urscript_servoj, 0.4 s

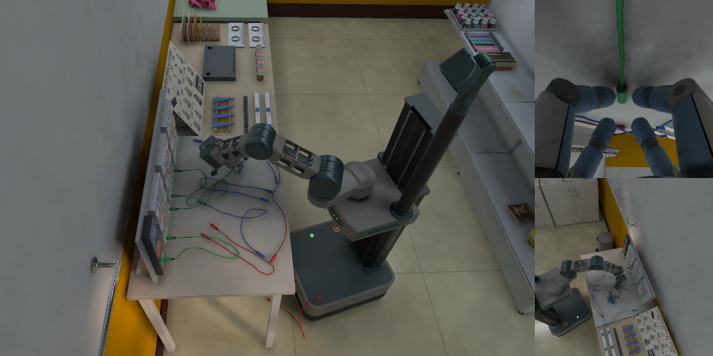R joints -11 43 58 77 55 50 29, 435 -338 834, -52 -30 -80, -12 -90 42, 32, tips 0 -26 157, 26 0 158, 0 25 158, -26 0 157. Torso joints 578. Base. Camera 750 764 2189, -23 -57 -79, -94 33 4
servoj([-0.1899, 0.7493, 1.0129, 1.3417, 0.9630, 0.8659, 0.5146])
rq_move(204)
set_thumb([0.000, -0.026, 0.157])
set_index([0.026, 0.000, 0.158])
set_middle([0.000, 0.025, 0.158])
set_ring([-0.026, 0.000, 0.157])
set_torso([0.578])
set_base([0.000, 0.000, 0.0000])

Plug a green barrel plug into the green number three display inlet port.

servoj([-0.1940, 0.7562, 1.0331, 1.3395, 0.9420, 0.8508, 0.5365])
set_index([0.027, 0.000, 0.158])
set_middle([0.000, 0.026, 0.157])
set_base([0.000, 0.000, 0.0001])
